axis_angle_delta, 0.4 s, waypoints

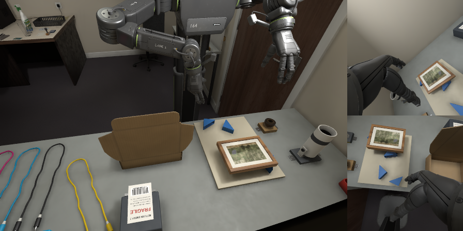R 395 -77 203, -42 52 -74, 72 -30 -62, 81, tips 13 -11 103, 20 89 104, 5 90 105, -9 33 56, -18 33 50. L 568 73 378, 0 0 -100, -100 0 0, 81, tips 13 11 103, 20 -89 104, 5 -90 105, -9 -34 56, -18 -33 51. Base. Camera 996 -326 650, -72 14 -68, 18 98 0

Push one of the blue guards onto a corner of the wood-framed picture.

right position: 1.6 2.4 -1.7; rotation: -0.90 -0.44 -0.02 23.5; thumb: 0.0 0.0 0.0; ring: 0.0 0.0 0.0; little: 0.0 0.0 0.0
left position: 0.0 0.1 0.0; thumb: 0.0 0.0 0.0; index: 0.0 0.0 0.0; middle: 0.0 0.0 0.0; ring: 0.0 0.0 0.0; little: 0.0 0.0 0.0
base: 0.0 0.0 0.0
